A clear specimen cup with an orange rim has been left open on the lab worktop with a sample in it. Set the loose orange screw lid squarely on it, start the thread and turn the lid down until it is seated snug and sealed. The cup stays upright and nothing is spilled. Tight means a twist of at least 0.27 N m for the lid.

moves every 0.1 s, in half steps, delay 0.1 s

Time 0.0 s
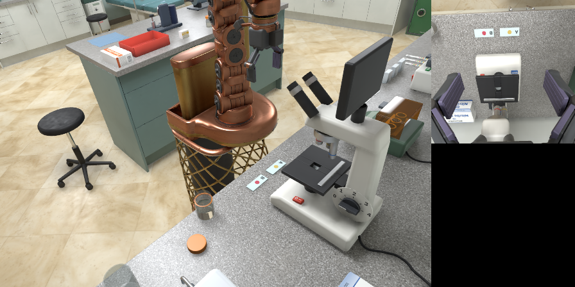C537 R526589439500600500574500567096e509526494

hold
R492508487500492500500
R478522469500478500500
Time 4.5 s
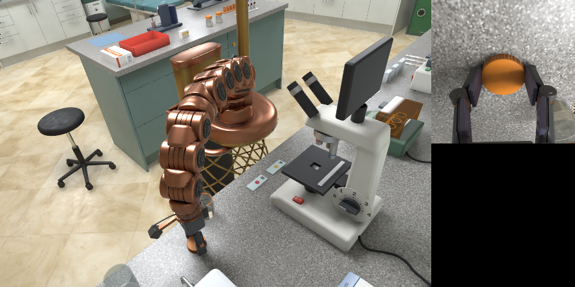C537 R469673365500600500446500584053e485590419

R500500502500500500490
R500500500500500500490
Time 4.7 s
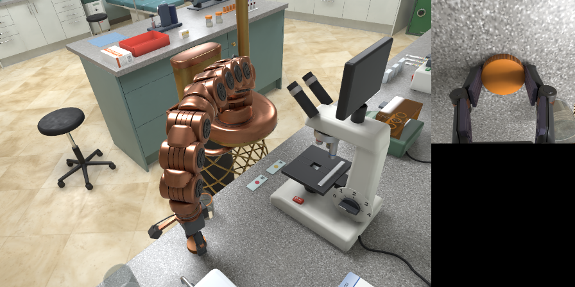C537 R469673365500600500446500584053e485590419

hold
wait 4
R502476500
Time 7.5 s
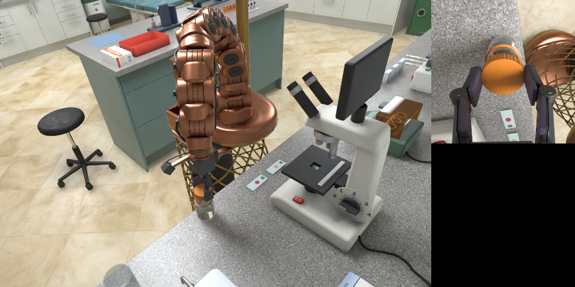C537 R476651392491599495446500584053e483560448

R495508495
R493504495
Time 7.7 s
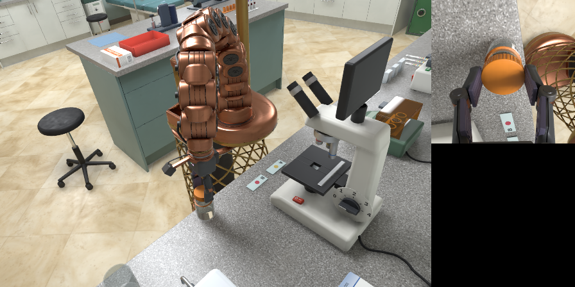C537 R475652392491599494446500584053e483561448

R495506495507500491500
R496510498512500483500
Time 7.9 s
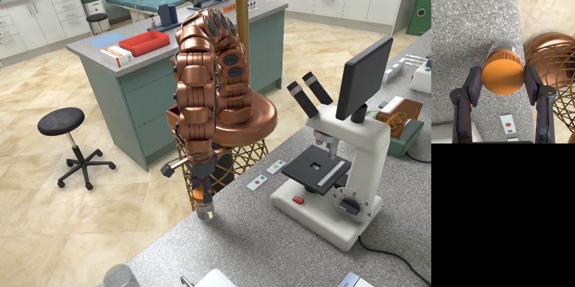C537 R475652391494600496446500584053e481562447

R498514498510500487500
R502514502
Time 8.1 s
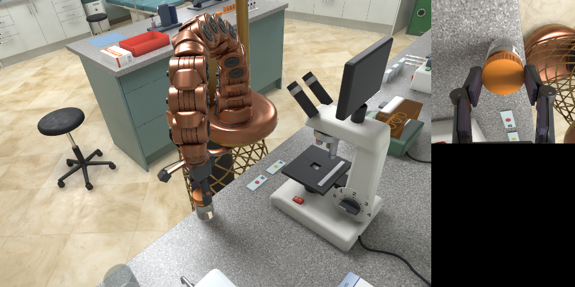C537 R474654391499600500446500584053e479564444

R502508500
hold
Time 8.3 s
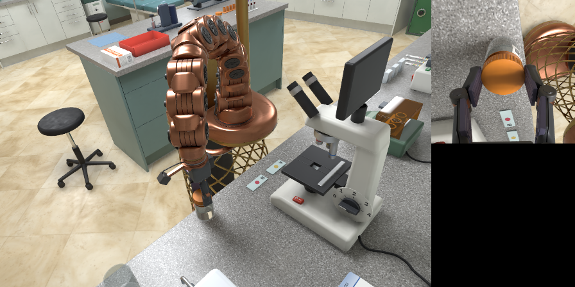C537 R475654391499600500446500584053e479565444

hold
R502508500
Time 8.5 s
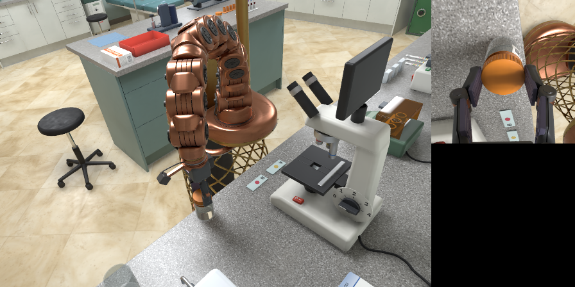C537 R474654391500600500446500584053e479565444

R502512500500508500500
R500512500500546500500
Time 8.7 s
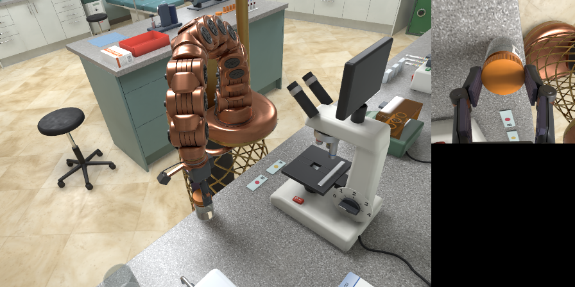C537 R474654391500600500448500585053e479565444

R500512500500586500500
R502514500500608500500
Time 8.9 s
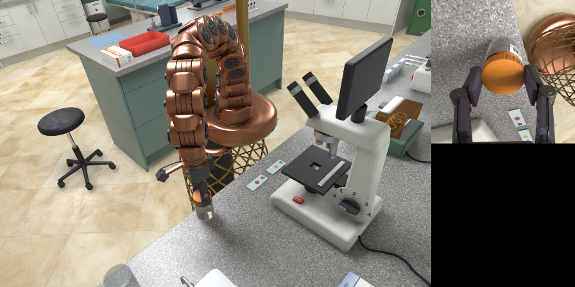C537 R474655391500600500475500597053e479564444

R502514500500612500500
R502514500500612500500
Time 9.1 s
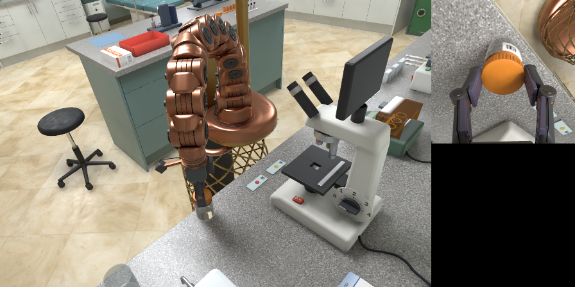C537 R474655392500600500515500599053e479564444

R502514500500612500500
R502514500500614500500
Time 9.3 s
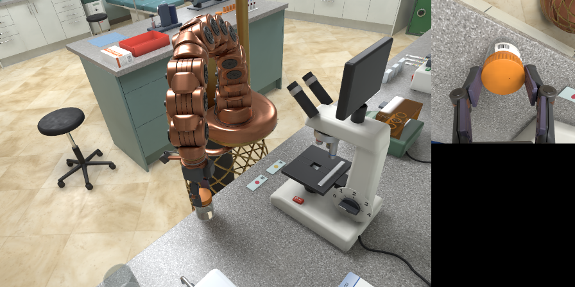C537 R474655392500600500552500585053e480563444

R502514500500614500500
R502514500500612500500
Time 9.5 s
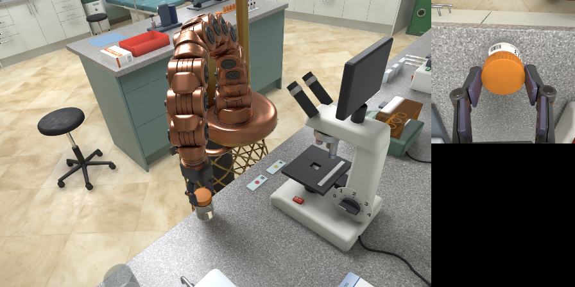C537 R475655392500600500582500557053e481563443

R502514500500612500500
R502514500500614500500
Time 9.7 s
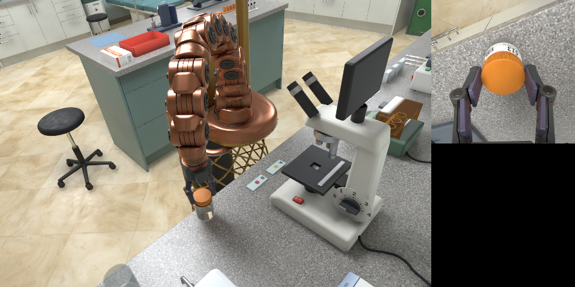C537 R475655392500600500598500521053e482562443

R502514500500614500500
R502514500500612500500
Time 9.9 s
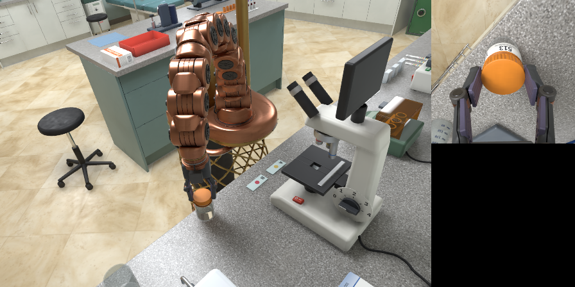C537 R475655392500600500598500480053e483562443

R500514500500612500500
R500514498500614500500
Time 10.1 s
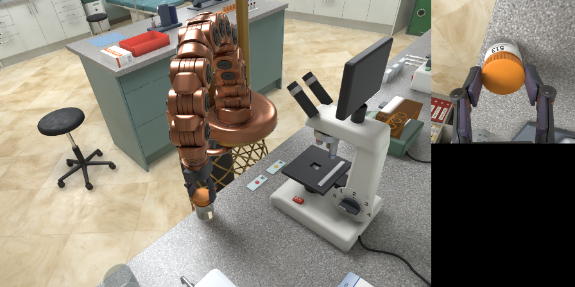C537 R475655392500600500582500443053e485561442

R500514498500614500500
R500514498500612500500
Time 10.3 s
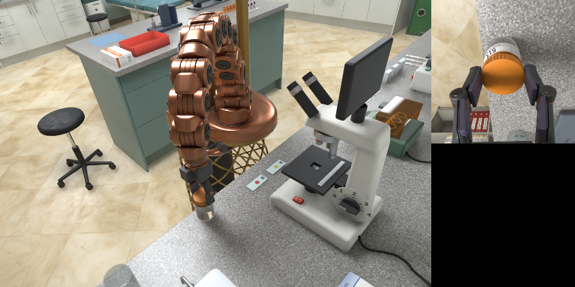C537 R475655392500600500553500415053e486561442

R500514500500612500500
R500514500500614500500
